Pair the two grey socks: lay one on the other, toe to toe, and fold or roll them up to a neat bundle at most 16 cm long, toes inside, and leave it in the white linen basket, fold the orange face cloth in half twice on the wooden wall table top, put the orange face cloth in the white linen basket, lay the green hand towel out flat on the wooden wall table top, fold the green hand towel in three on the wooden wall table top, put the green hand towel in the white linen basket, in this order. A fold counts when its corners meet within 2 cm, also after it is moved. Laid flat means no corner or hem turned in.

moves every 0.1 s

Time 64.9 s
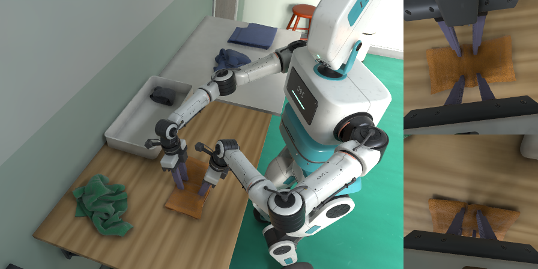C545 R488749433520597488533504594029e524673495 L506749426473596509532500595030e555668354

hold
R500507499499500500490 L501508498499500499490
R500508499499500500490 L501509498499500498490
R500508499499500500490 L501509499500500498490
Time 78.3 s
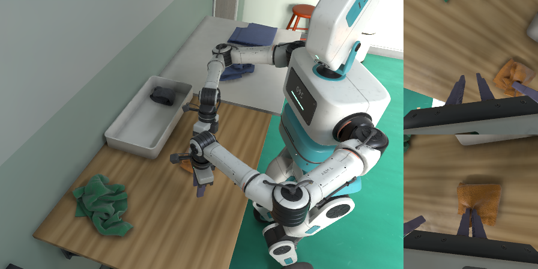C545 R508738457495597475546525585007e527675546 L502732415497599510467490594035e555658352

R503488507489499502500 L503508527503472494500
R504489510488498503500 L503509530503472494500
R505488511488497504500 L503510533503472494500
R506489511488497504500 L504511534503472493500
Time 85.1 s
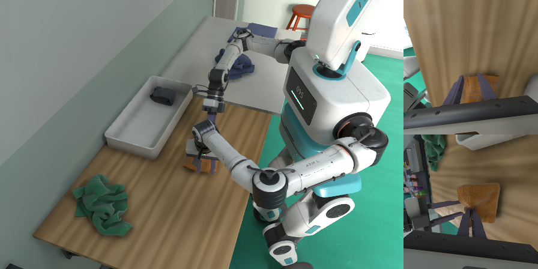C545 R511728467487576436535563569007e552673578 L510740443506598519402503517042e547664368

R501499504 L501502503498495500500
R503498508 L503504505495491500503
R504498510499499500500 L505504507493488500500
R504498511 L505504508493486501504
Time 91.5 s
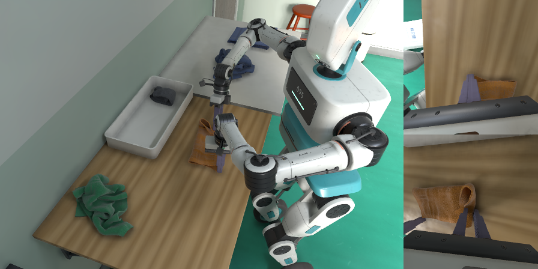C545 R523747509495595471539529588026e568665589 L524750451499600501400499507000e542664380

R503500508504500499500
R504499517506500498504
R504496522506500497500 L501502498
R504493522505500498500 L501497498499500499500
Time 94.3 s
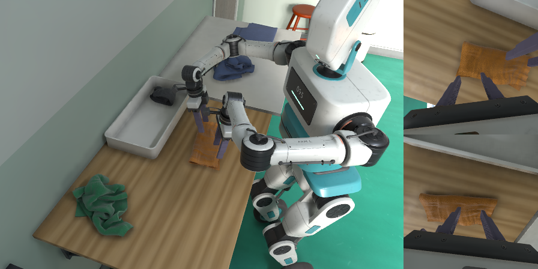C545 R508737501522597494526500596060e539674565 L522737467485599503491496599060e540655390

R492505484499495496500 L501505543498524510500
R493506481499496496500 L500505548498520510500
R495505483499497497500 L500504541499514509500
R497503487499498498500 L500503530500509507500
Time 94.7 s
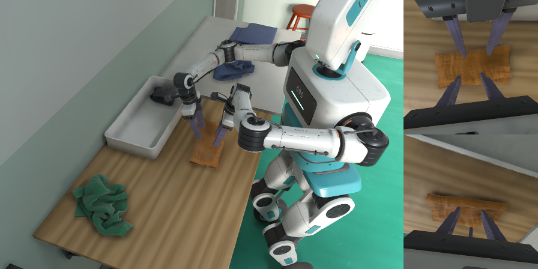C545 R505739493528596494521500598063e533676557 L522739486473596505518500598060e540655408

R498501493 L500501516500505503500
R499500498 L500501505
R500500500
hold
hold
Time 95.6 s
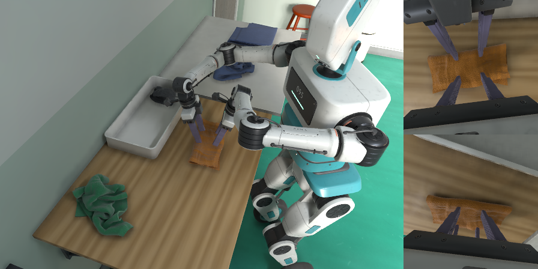C545 R505743492529596494520500598063e532678555 L522743488472596506521500598060e541657412

R500519498 L500519497
R500519498 L500519497
R500516498 L500516498
R500510499500500500497 L500509499
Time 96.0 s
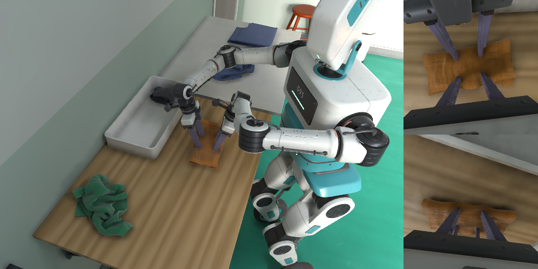C545 R505749491528596494520500598063e533680553 L522749487471595507521500598060e541661411

R500508500500500500493 L500508498500500500495
hold
hold
hold
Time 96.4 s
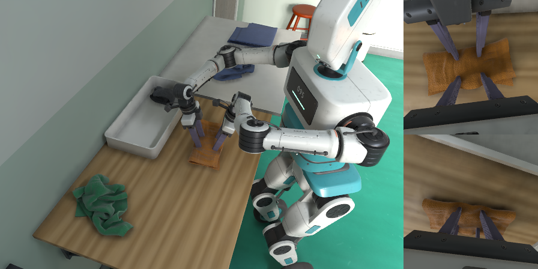C545 R505749491528596494520500598056e533680553 L522749487470595507521500598057e541661411

hold
L500508499
R500508501500500499493 L500508499499500499493
L500509499
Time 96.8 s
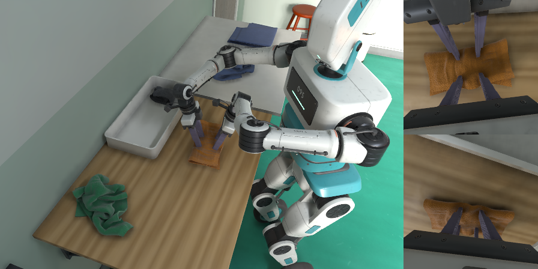C545 R505749491529596494520500598050e532680553 L522749487470595507521500598050e541661411

R501508501500501499492 L500509499500500499492
hold
R501508502500500500492 L500508498499500499492
hold
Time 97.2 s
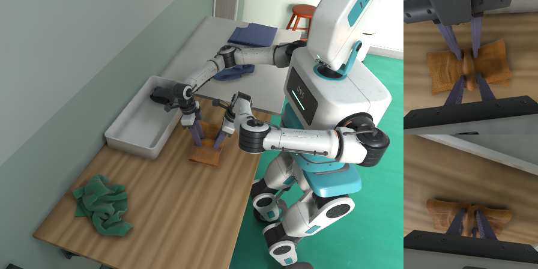C545 R505749490528596494521501598036e533680553 L522749487470595507521500598036e541661411

R501509502500500499493 L500509499499500499493
R501508502
R501508502501500499490 L500508499500500499490
R501508502501500500490 L500509499500500499490
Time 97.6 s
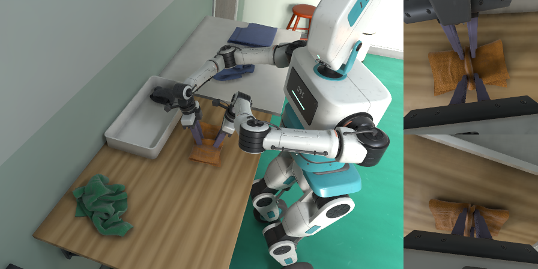C545 R505749491529596494520500598023e532680553 L522749487470595507521499598022e541661411

R500509502500500500490 L501509498499500499490
R501509502500500499490 L501509499499500499490
R501508502501501499492 L500508499499500499490
R501508502501500499492
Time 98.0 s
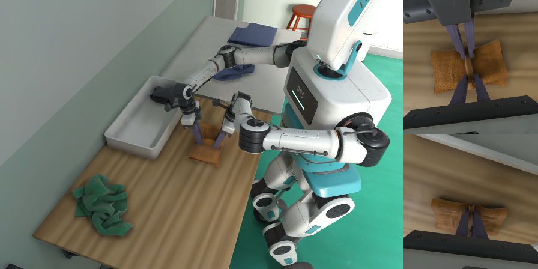C545 R505749490528596494521500598012e533680553 L522749487470595507521500598016e541661411

R500508502500500499494
R500508502500500500494 L501508498499500499492
R500509502500500500495 L501508499499500499493
R500509502501500500495 L501508499500500499495
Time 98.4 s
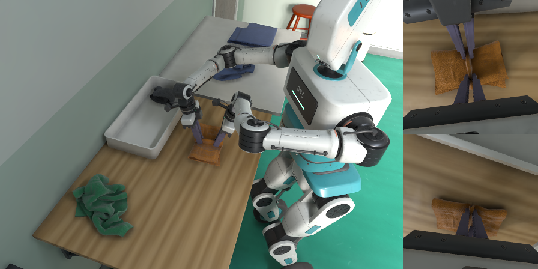C545 R505749491529596493520501598010e533680553 L522749487470595506521500598011e541661412

R500508502501500500495 L501508499500500499495
L501508499499500499495
hold
hold
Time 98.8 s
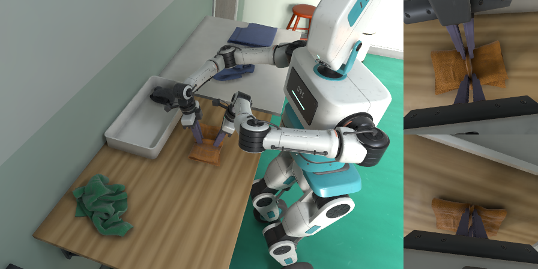C545 R505749491528596494520500598010e533680553 L522749487470595506521500598010e541661412

R501498502502501499500 L502497499501500499500
R502486503503501499500 L502485500503500498500
R502471503505500499500 L502471502504501498500
R502459502506500499500 L503460502505501498500
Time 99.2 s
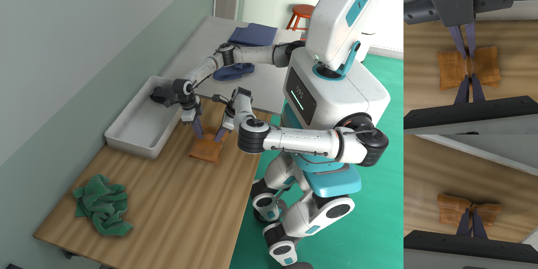C545 R506740491530596499521495598010e531678553 L522740488472595511522495597009e540657408

R503456502506501498500e489469496 L504457502506500498500
R504457504507500498500e489459497 L505458504507500498500
R510462510509499498500e493461499 L511463511508499498500
R517468516510497498500e497466501 L519469519509497498500
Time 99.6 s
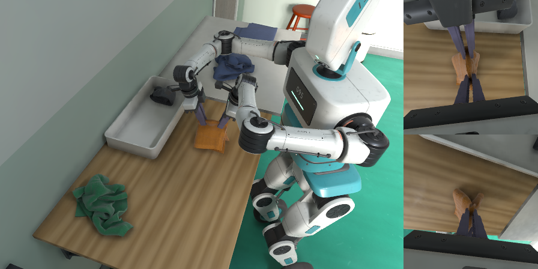C545 R509722494531594510520483597010e527663552 L526722491474594522520483597009e540650402

R523477522511495497500e500469505 L525478525511495498500
R526484525512495497500e503471505 L527485527512495498500e500501503
R523489521510495498500e503477504 L524490524510495498500
R518492516508496498500e502481501 L518492518507496498500
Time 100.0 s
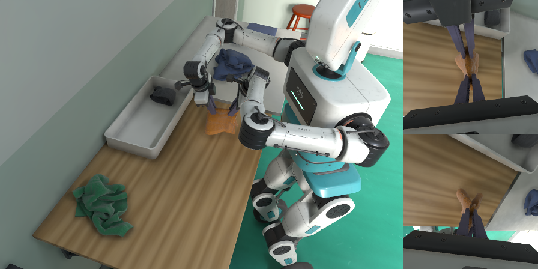C545 R518716503532591525513470594010e529651554 L535716501474591533513470594009e540649405

R510496510505498498500 L511496510504498498500
L504499503502500499500
hold
L500501500
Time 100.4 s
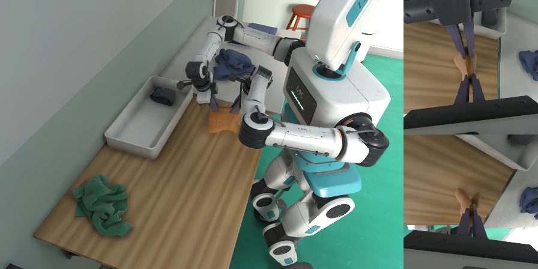C545 R521715506533590529511466593010e529648554 L538715503474590536511466593009e540649406

hold
hold
hold
hold
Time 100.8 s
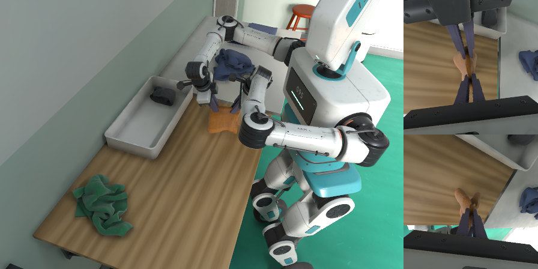C545 R521715506533590529511466593010e529648554 L538715503474590536511466593009e540649406

hold
hold
hold
hold
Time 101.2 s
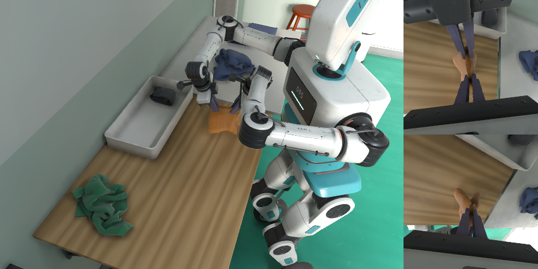C545 R521715506533590529511466593010e529648554 L538715503474590536511466593009e540649406

hold
hold
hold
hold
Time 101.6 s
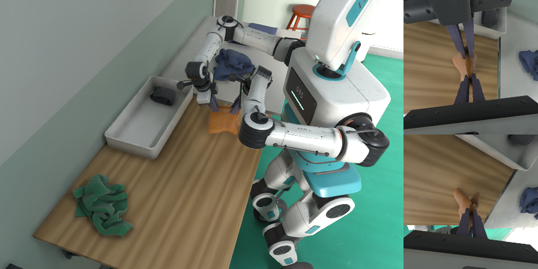C545 R521715506533590529511466593010e529648554 L538715503474590536511466593009e540649406

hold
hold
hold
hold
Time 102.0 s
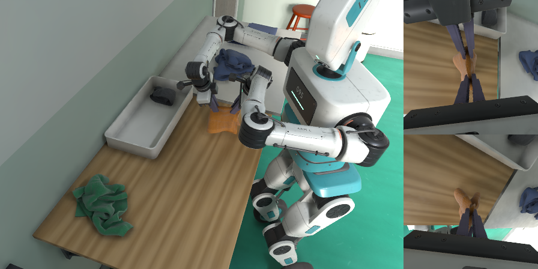C545 R521715506533590529511466593010e529648554 L538715503474590536511466593009e540649406

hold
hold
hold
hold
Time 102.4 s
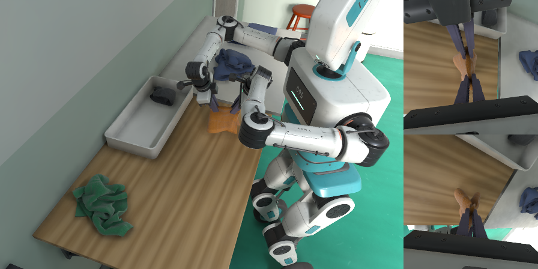C545 R521715506533590529511466593010e529648554 L538715503474590536511466593009e540649406

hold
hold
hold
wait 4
R499509493502500500500e495495490 L499509493502500500500
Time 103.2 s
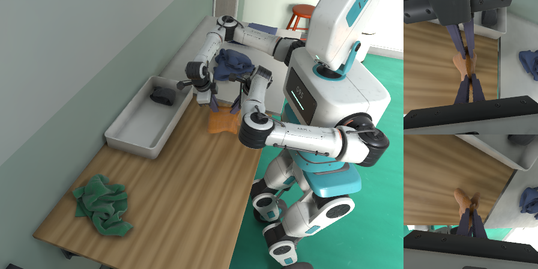C545 R521715506533590529511466593010e529648554 L538715503474590536511466593009e540649406

R498519484504500500500e488489474 L498519484504500500500
R496521473506500499500e483493461 L497521474506500499500
R495520467508500499500e481501450 L496520467508500498500
R495517463509500499500e483507444 L496518463510500498500
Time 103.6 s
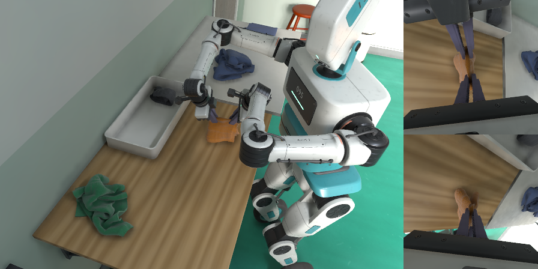C545 R520724495535586537510457590009e522646538 L537723493475587543511458590009e540656390

R495515461510499499500e487506436 L495516461511500498500
R495518463511499500500e493508435 L496518462511500498500
R495523465511500500500 L496523465510500498500
R495526467510500499500 L496526468510500498500
